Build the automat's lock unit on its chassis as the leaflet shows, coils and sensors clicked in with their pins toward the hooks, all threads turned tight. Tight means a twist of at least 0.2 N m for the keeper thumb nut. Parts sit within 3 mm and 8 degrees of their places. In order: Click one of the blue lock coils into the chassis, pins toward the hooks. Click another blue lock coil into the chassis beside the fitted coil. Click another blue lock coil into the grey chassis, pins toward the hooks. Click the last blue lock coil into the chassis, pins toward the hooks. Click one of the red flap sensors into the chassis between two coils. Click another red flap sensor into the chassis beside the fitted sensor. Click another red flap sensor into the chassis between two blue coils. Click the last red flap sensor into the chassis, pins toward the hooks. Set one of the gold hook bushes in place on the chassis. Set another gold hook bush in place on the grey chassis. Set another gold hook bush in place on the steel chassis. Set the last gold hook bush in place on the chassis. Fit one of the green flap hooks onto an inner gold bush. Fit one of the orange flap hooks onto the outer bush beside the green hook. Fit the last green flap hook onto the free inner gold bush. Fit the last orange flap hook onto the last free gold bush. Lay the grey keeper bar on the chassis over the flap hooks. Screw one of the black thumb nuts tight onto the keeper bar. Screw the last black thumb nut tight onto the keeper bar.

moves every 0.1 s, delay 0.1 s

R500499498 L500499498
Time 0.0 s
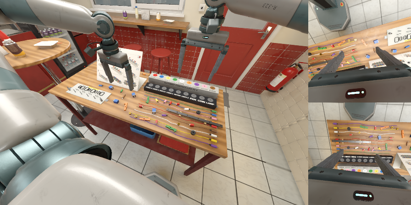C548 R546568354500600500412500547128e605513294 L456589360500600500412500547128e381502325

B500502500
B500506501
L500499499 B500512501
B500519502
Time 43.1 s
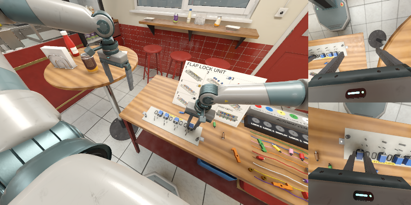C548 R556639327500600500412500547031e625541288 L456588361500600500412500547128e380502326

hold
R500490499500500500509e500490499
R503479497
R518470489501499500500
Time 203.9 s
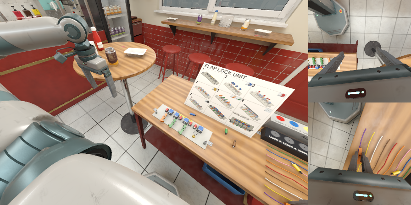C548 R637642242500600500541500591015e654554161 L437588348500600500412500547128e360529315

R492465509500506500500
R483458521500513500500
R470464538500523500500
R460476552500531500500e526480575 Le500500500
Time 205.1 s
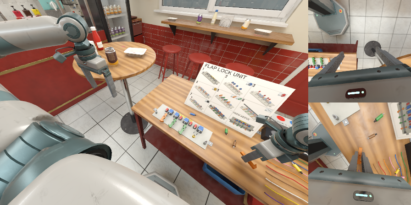C548 R597627288501600499599499512015e661542231 L437588348500600500412500547128e360529314

R430497547501541501500e465494594
R428498544501541501500e459498590
R428498543501541501500e454499585
R429499542501540501500
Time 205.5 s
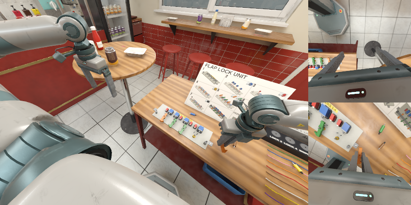C548 R577626301501600500596499473015e649539261 L437588348500600500412500547128e360529314

R437503537501536501500
R447507530501529500500
R466511519501520500500
R482513510
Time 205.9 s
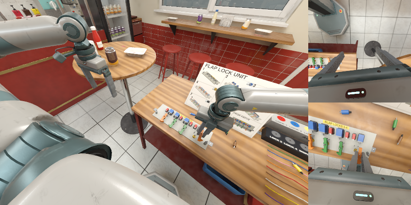C548 R559628311501600500582499442015e635542279 L437588348500600500412500547128e360529314

R494511503
R499509500
hold
hold
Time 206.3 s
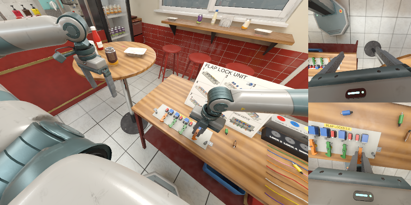C548 R557632312500600500579500439015e633544281 L437588348500600500412500547128e360529314

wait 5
R501499498
hold
hold
R501500498
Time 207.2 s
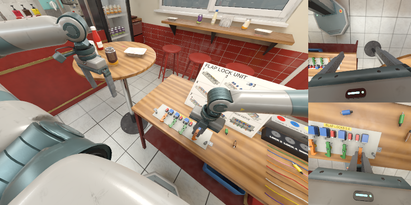C548 R557632312500600500579500439015e634544281 L437588348500600500412500547128e360529314

R501501498
R501503499
R500505499
R500506499
R500507499
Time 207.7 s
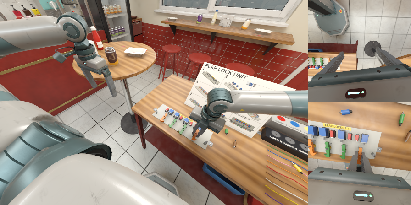C548 R557633312500600500579500439015e634546281 L437588348500600500412500547128e360529314

R500507499
R500507499
R500507499
R500507499e500501501
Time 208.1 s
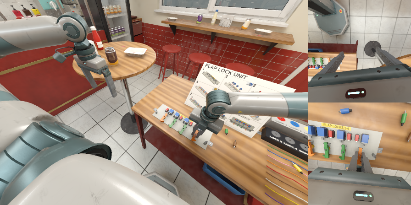C548 R557636312500600500579500439015e633547281 L437588348500600500412500547128e360529314

R500506499e498502502
R500505499
R501504499
hold
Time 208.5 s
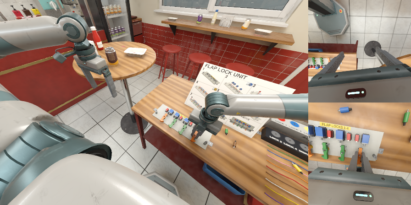C548 R557638312500600500579500439015e633548282 L437588348500600500412500547128e360529314

hold
hold
hold
R500500498500500500510
R500500498500500500508
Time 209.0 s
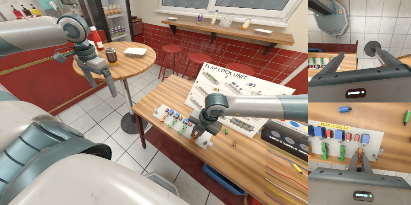C548 R557639312500600500579500439015e633549282 L437588348500600500412500547128e360529314

hold
R500499499
hold
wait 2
R501489498500500500509
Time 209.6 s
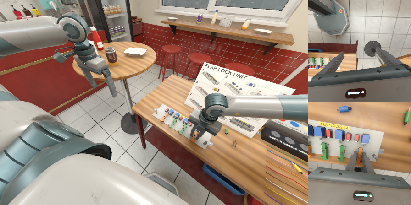C548 R557639312500600500579500439023e633549282 L437588348500600500412500547128e360529314

R504480496500499500500
R519472488500494500500
R536472477500489500500
R555479467500484500500e544483443
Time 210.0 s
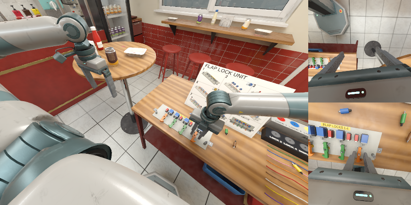C548 R560633310500600500581500441032e637544277 L437588348500600500412500547128e360529314

R566487460500482500500e548488430
R571494456500480500500e547494421
R572497455500479500500e544498414
R572499455500479500500e539501409
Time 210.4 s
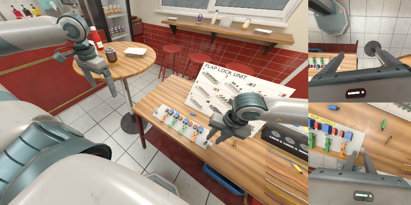C548 R580628299500600501591500458032e653541253 L437588348500600500412500547128e360529314

R573499456500479500500e531503408
R573500455499479499500e525505407
R573499455499479499500e519506405
R573499455500479499500e511508405
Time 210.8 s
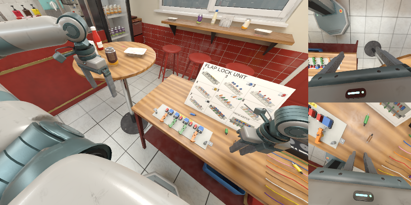C548 R606629284500600501599500483032e662542223 L437588348500600500412500547128e360529314

R573499455500479499500e504509409
R573499455500479499500e498511413
R573499455499478499500e494512418
R573499455499478499500
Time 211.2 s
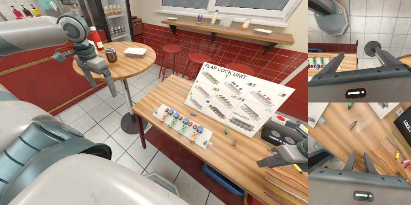C548 R629629271500600501600500506032e663546194 L437588348500600500412500547128e360529314

R573500455499478500500
R573500455500479499500
R573499456500479499500
R573499456500479499500
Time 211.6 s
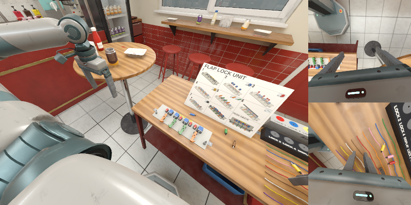C548 R650629259499600501597501526032e659551173 L437589348500600500412500547128e359530315

R573499456500478499500
R573499456500478499500e487510470
R572499456500478499500
R572498456500479499500
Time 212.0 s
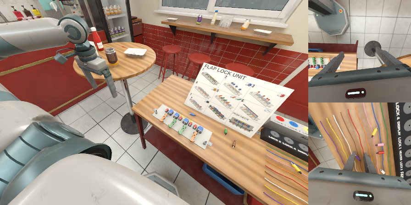C548 R673629246499600501588500548032e654553162 L437589348500600500412500547128e360530315

R572498456499479499500
R573499456499479499500
R572500457499479498500
R564503462500481498500
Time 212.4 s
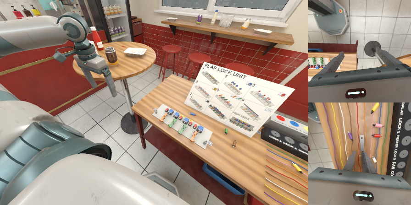C548 R696628232499600500575501567032e653553160 L437588348500600500412500547128e360529315

R553507469500484498500
R535511480500489499500
R520513489
R508512497
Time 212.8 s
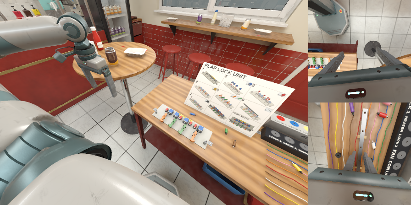C548 R713632223499600501562500578032e654553162 L437588348500600500412500547128e359529315

R502508499
R499504500
R499501500
hold
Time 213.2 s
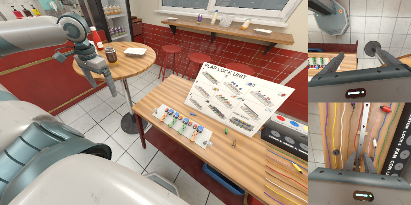C548 R714634222499600500562500579032e655553163 L437588348500600500412500547128e359529315

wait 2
R499499500
R498499501
R497499501
hold
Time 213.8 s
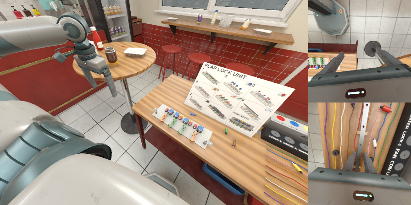C548 R713634223500600500562500579032e655553163 L437588348500600500412500547128e359529315

hold
hold
R498505500
R497512500
R497516500
